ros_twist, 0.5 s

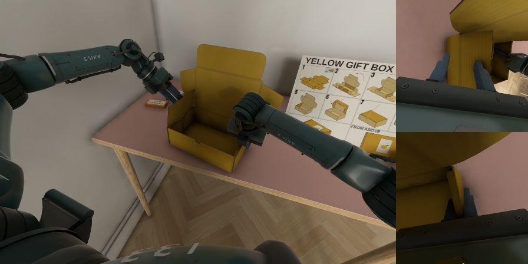R 548 42 25, 38 -6 -92, -14 -99 1, 9. L 563 318 134, 30 -55 -78, -33 -83 46, 47. Base. Head 24 41. Camera 106 34 435, 69 30 -65, 40 -92 0

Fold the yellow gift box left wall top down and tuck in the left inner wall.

right_twist: {linear: {x: 0.000, y: 0.000, z: 0.000}, angular: {x: 0.00, y: 0.00, z: 0.00}}
right_gripper: {position: 0.000}
left_twist: {linear: {x: -0.029, y: -0.071, z: -0.101}, angular: {x: 0.15, y: -0.02, z: 0.08}}
left_gripper: {position: 0.062}
cmd_vel: {linear: {x: 0.000, y: 0.000}, angular: {z: 0.000}}
head: {pan: 0.00, tilt: 0.00}
